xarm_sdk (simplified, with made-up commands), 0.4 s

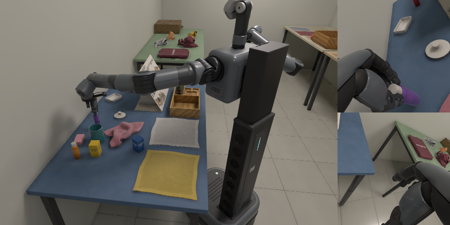R 372 -479 265, 0 0 -100, 100 0 0, 96, tips 17 -13 122, 29 106 123, 6 107 125, -18 107 121. L 524 604 123, 0 0 -100, -92 38 0, 15, tips 17 -30 123, 25 -62 124, 6 -62 125, -13 -42 57. Base. Camera -599 968 789, 66 -54 -52, -63 -78 -1
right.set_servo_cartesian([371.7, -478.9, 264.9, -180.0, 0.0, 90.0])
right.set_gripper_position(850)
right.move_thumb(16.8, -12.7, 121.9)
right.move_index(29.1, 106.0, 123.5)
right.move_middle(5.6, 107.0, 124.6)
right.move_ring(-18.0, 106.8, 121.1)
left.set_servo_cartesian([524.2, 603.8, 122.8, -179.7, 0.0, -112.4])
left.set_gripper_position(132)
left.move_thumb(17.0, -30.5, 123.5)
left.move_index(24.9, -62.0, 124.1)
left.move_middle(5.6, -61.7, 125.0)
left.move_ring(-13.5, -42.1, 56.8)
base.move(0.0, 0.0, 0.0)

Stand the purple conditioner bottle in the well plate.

right.set_servo_cartesian([371.7, -479.3, 264.7, -180.0, 0.0, 90.0])
left.set_servo_cartesian([515.9, 574.5, 175.8, -180.8, -0.7, -124.4])
left.set_gripper_position(1)
left.move_thumb(18.0, -43.7, 119.9)
left.move_index(24.4, -55.5, 122.1)
left.move_middle(5.6, -52.2, 121.0)
left.move_ring(-13.4, -42.7, 56.8)
base.move(0.3, 0.1, 0.0)
